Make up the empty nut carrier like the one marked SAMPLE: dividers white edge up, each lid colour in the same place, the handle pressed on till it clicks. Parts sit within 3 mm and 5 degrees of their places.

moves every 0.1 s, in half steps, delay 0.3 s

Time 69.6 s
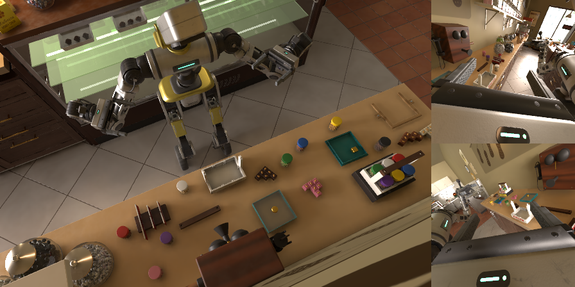C562 R404713387598507481480521404110e354775426 L531704425427507432432504574110e556766488

hold
R506502493 L498500491502498500500
R516508481502502502500 L494500478504494499500
R535514462503508507500 L490502463509486498500
R555520444504514511500 L488502450515476497500
R565520434505518515500 L489502446519472496500
R565514434508524520500 L492504451519470496500
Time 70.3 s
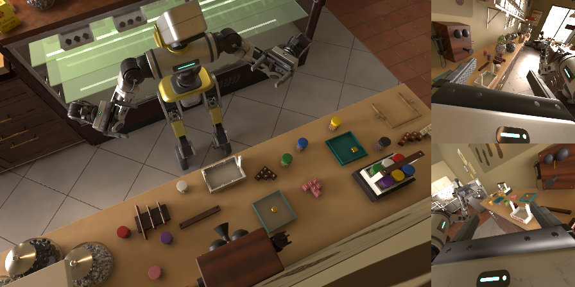C562 R406714384597508479478522405110e354775425 L530704422429509430430502571110e557765488

R559506445510528521500 L493504458519470496500
R551500456509528523500e465434452 L494504462519470496500
R543496464509528523500e469422446 L497504467519468496500
R535492471509528523500e471410447 L499504469521468496500
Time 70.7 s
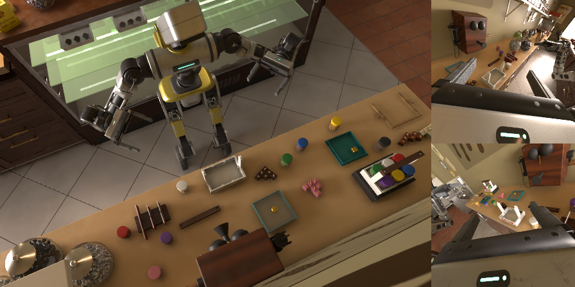C562 R420717370591522466461523411110e350769420 L527705411445522419417496555110e562757490

R529490480508528522500e483404447 L498504473519470496500
R524488483508528522500e507418440 L499504475519472496500e518436475
R520486484510528521500e538438430 L501504478519472496500e510460443
R519484486510528521500e559446427 L499504477519470496500
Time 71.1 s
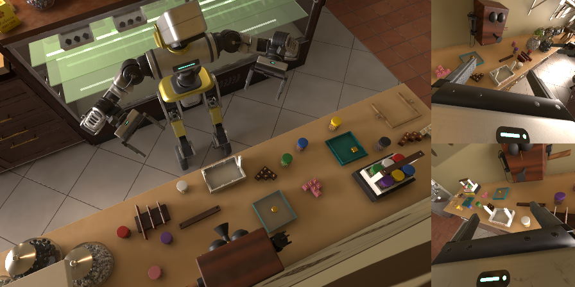C562 R429717363578540451440520422110e344752409 L526706403466536413406492533110e570741494

R518482492509528523500 L499504477519470496500
R515480497509528523500e564432440 L498504479519470496500
R515480499509526523500e553424454 L500504482522470494500
R513478499508526522500e550422466 L499502484522470494500e485458425
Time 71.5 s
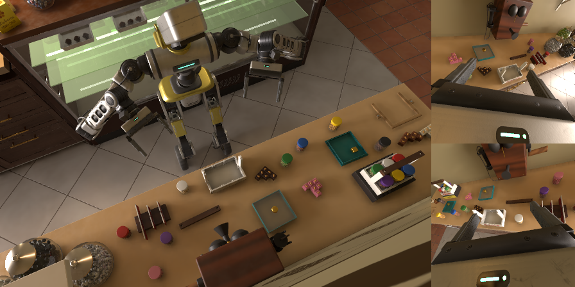C562 R434714359558555440423514438110e350737394 L526707398487549414401492510110e572730483

R508480500506522518500e542434476 L499502485519470496500e486450444
R506486501506514511500 L501502488517472496500
R502494502503508507500e515476495 L498502489515478495500e485454466
R500498500 L497502493511484496500e490462481
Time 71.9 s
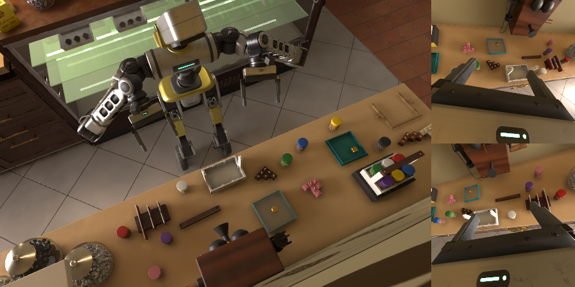C562 R437709359533568434410502458110e365718382 L526707394510564424402496483110e569719462

L500500498506490499500
hold
hold
hold
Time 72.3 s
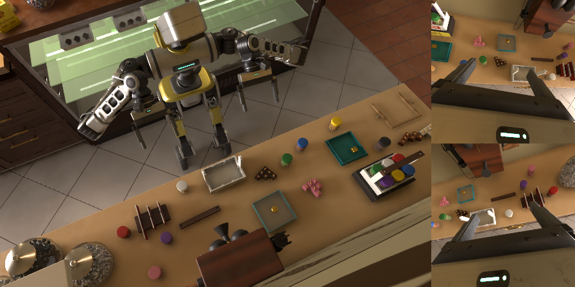C562 R437708359528570434408500461110e367714381 L526708392521569431404500470110e566712457

hold
B504500501
B517500505
B532500510
B543501513
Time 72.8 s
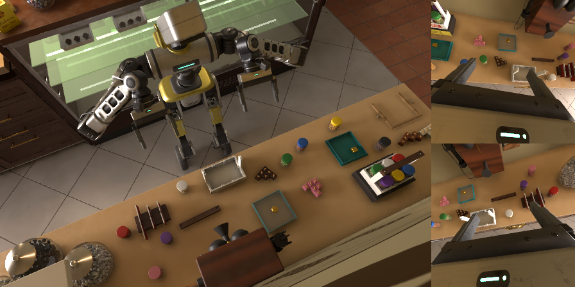C562 R437708359528570434408500461110e367714381 L526708392522570432405500470110e566712456

B545501513
B538500511
B524500508
hold
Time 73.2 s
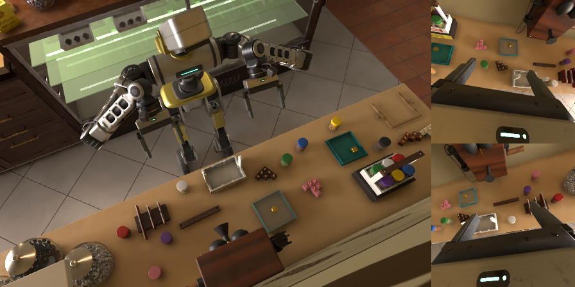C562 R445708348530570435409500458110e374714368 L533708383523570432405500468110e571712449

hold
hold
R500500500
hold
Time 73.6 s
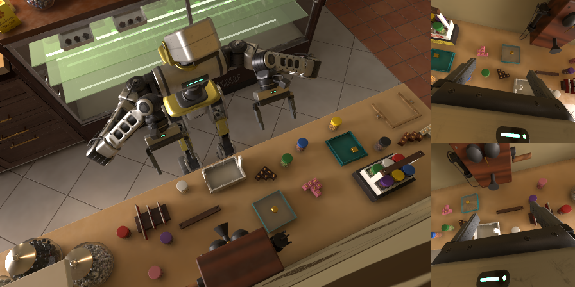C562 R453708337531570436410500456110e381714356 L540708374525570433406500465110e576712441

hold
hold
R493510496500500500460e480496508
R484524490500500500460e455498517
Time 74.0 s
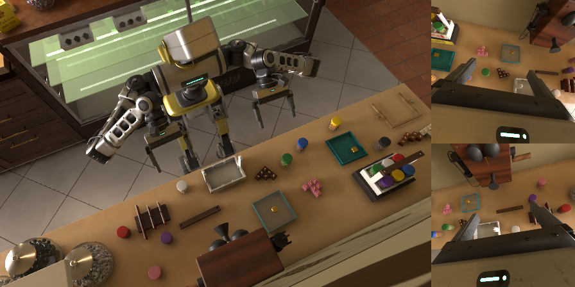C562 R452708338531570435410500456110e381714356 L539708375525570433406500465110e576712441

R469544483502502500460e432504528
R458564479504502501460e423520536
R452576475504502501460e423532543
R448580474
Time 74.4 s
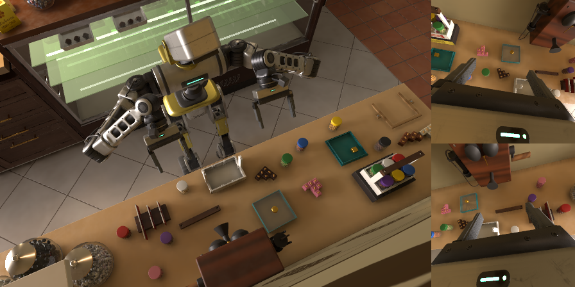C562 R451710337531570435410500456077e376714358 L539708375525570433406500465110e576712441

R447580472502502502500
R447578472503502503500
R449580473
R448580474502502500500
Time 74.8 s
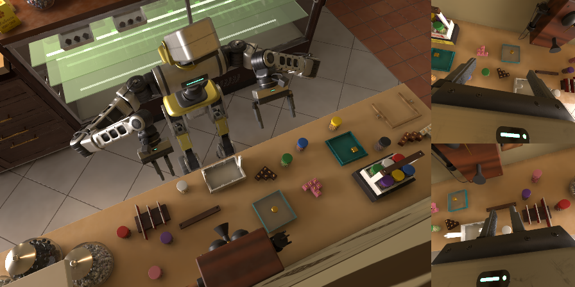C562 R440726331530571436409500458028e360720368 L539708375525570433406500465110e575712441

R446578474502502500500
R447578472503502503500
R447580472
R449580473502502500500
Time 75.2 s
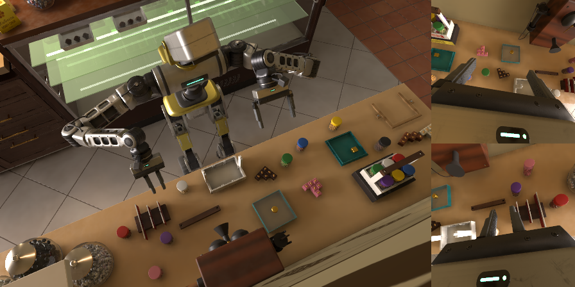C562 R429744325528573437409500459028e347723381 L539708375525570433406500465110e575712441

R450574475502502500500
R456568476504502501500
R467550483
R480532489
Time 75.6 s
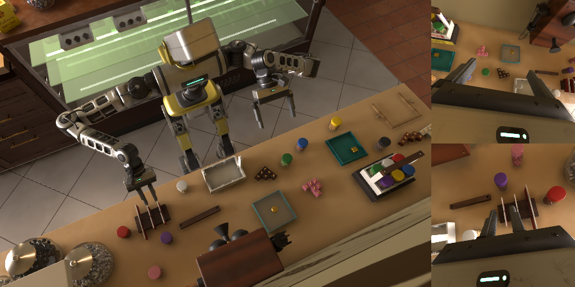C562 R417761319527574439408500460028e340721390 L539708375525570433406500465110e575712441

R491514496
hold
R498500500
hold
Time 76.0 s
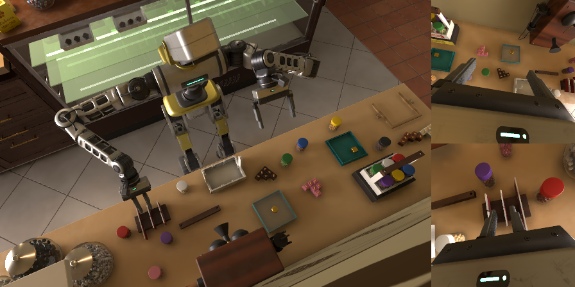C562 R410773315526575440408500461028e339720392 L539708375525570433406500465110e575712441

R500502500
R505508497
R508518493
R509532488500498502500
R512540482
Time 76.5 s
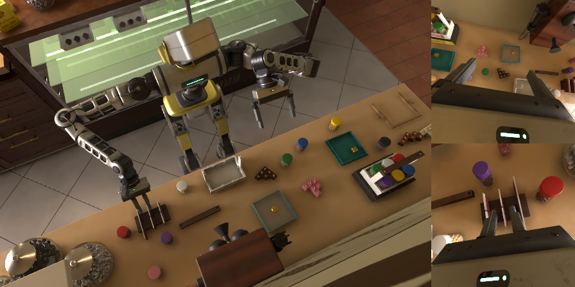C562 R409774315526575440408500461028e339720392 L539708375525570433406500465110e575712441

R511538480
R508530481
R507522487
R504514491
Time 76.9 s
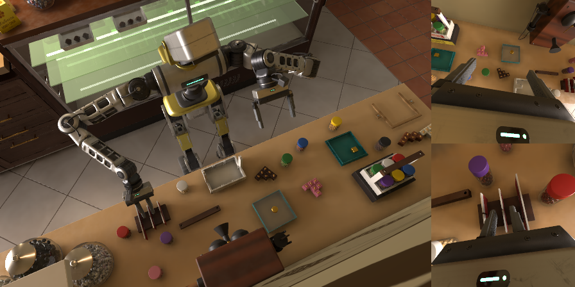C562 R412781312526575440408500460028e341723389 L539708375525570433406500465110e575712441

R503508495
hold
hold
R500500500500500500472
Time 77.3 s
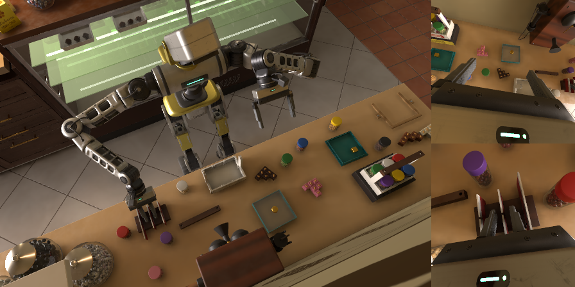C562 R413785309526576440408500460028e343727386 L539708375525570433406500465110e575712441

hold
hold
hold
hold
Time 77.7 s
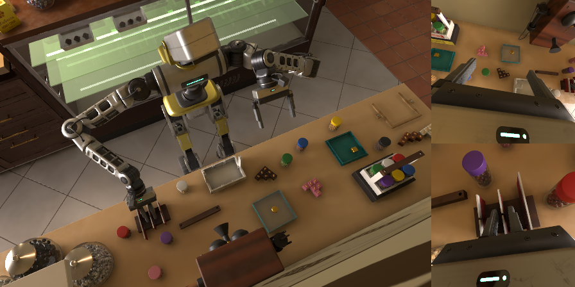C562 R413786309526576440408500460007e343727386 L539708375525570433406500465110e575712441

hold
R500484500
R500466502
R503452503
R511446506
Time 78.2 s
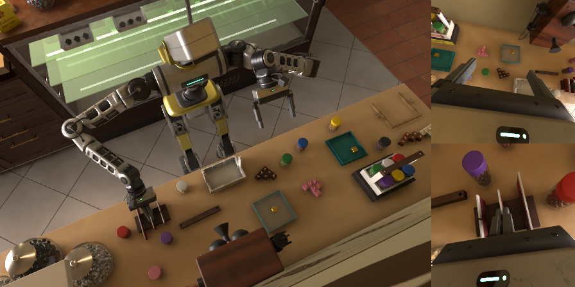C562 R413786309526575440408500460002e343727386 L539708375525570433406500465110e575712441

R535446520502500500500
R557450537
R576454547504500501500
R581456550e543520454
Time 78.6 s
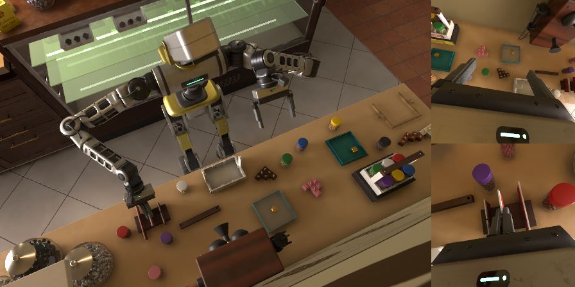C562 R414776310526575440408500460002e343725386 L539708375525570433406500465110e575712441

R583458551e552518448
R585458551502500500500e562518442
R585460553503500503500
R585460551503500503500
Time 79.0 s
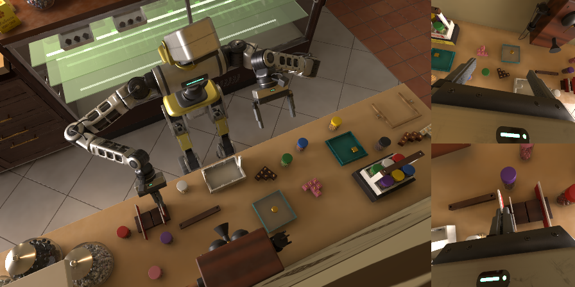C562 R429765319525577442408500460002e348728379 L539708375525570433406500465110e575712441

R583460551
R583458553504500501500
R585458553e609484452
R585460553504500501500e605456459
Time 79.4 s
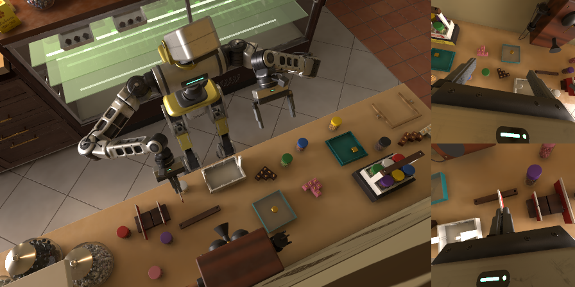C562 R450755332524578443408500460002e370733363 L539708375525570433406500465110e576712441

R585460551e599434468
R583468551502500500500e591420479
R570502544502500500500e570440490
R552540534502500500500e552482497
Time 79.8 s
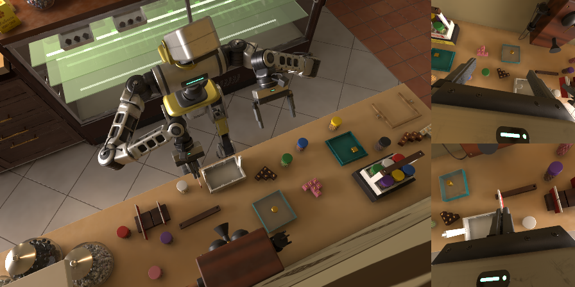C562 R466747342524580445408500460002e388728355 L539708375525570433406500465110e576712441

R529576518e525524499 Le502500502
R509600506e500546500
R502604500e489554502
R500594500
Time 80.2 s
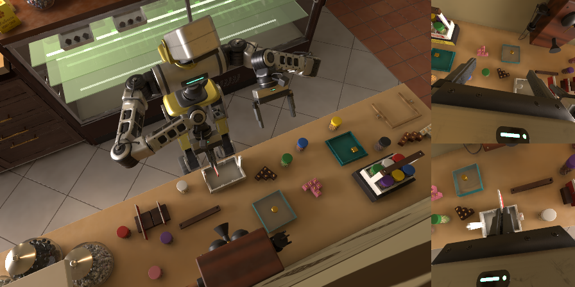C562 R482747352523581445408499461002e405716352 L539708375525570433406500465110e576712441

R500570502
R498548502
R498522500
hold
